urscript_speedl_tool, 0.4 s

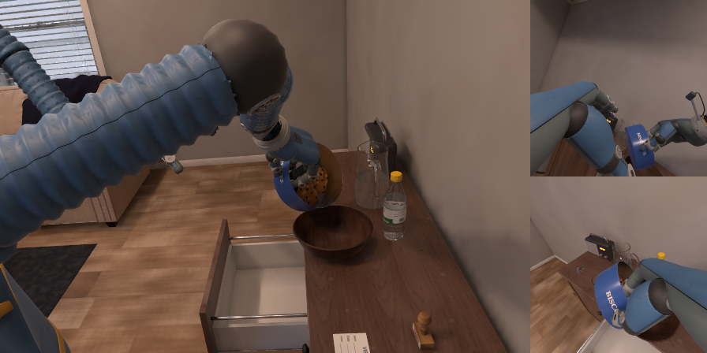R -5 529 1078, -32 82 47, 93 16 33, 0, tips 27 65 197, 36 91 200, 7 89 198, -22 97 192. L -249 438 1117, 84 44 -31, -49 38 -78, 154, tips 26 17 196, 37 -167 199, 7 -168 200, -22 -169 194. Camera 1584, -4 45 89, 100 10 0

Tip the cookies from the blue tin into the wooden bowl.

speedl(in_tool([-0.015, 0.008, -0.017, 0.27, 0.62, -0.20]), a=5) # right
rq_move(255) # right
set_thumb([0.000, 0.000, 0.000]) # right
set_index([0.000, 0.000, 0.000]) # right
set_middle([0.000, 0.000, 0.000]) # right
set_ring([0.000, 0.000, 0.000]) # right
speedl(in_tool([0.000, 0.000, 0.000, 0.00, 0.00, 0.00]), a=5) # left
rq_move(0) # left
set_thumb([0.000, 0.000, 0.000]) # left
set_index([0.000, 0.000, 0.000]) # left
set_middle([0.000, 0.000, 0.000]) # left
set_ring([0.000, 0.000, 0.000]) # left
